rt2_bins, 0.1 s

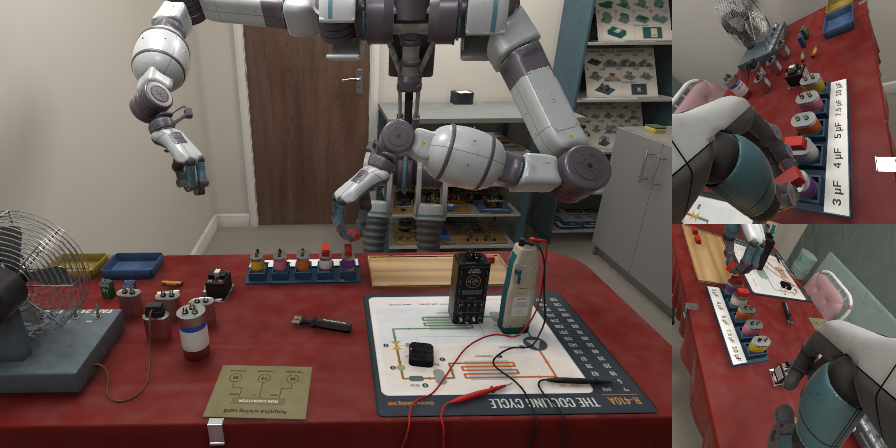R 375 -527 195, 1 -1 -100, 57 82 0, 10, tips 24 37 133, 26 80 136, 8 54 93. L 372 -103 118, 0 2 -100, -70 72 1, 12, tips 22 -40 153, 34 -73 154, 11 -71 155. Base. Camera 1438 65 600, -90 -18 -39, -19 98 -1

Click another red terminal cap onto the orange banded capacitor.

0 128 128 128 128 128 128 234 128 128 128 128 128 128 128 128 128 135 110 128 128 128 106 254 128 128 128 128 128 128 128 128 128 128 128 128
